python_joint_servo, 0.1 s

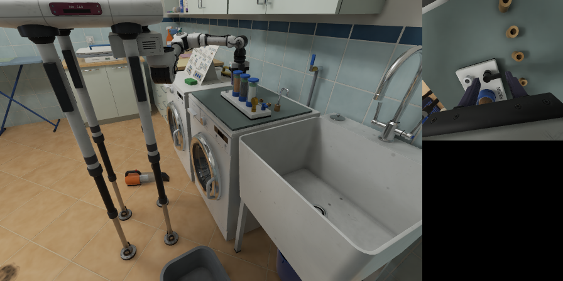R joints -64 105 85 111 -105 -91 -132, 693 63 946, 0 3 -100, 100 -8 0, 56. Torso joints 585. Base. Camera 78 -1023 1307, 31 78 -53, 93 -38 -1
arm.servo_j([-1.119, 1.836, 1.477, 1.930, -1.831, -1.585, -2.308])
arm.gripper.move(0.056)
torso.move(0.585)
base.move(0.000, 0.000, 0.000)

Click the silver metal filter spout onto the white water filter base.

arm.servo_j([-1.068, 1.885, 1.435, 1.855, -1.894, -1.627, -2.308])
